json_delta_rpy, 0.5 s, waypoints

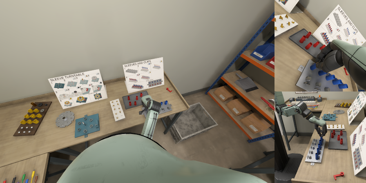R 525 -230 79, 6 -10 -99, 100 0 6, 0, tips 20 47 149, 31 64 150, 8 63 150, -13 49 74. Base. Head -17 52. Camera 102 -23 884, 59 -18 -79, -29 -96 0

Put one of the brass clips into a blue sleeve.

{"arm": {"position": {"x": -1.2, "y": -3.8, "z": -2.0}, "rotation": {"roll": 6.0, "pitch": 0.2, "yaw": 0.1}, "thumb": {"thumb_x": 0.3, "thumb_y": 3.3, "thumb_z": -0.8}, "index": {"index_x": -0.9, "index_y": -2.2, "index_z": -1.1}, "middle": {"middle_x": -0.1, "middle_y": -1.5, "middle_z": -0.8}, "ring": {"ring_x": 0.0, "ring_y": 0.0, "ring_z": -0.3}}}
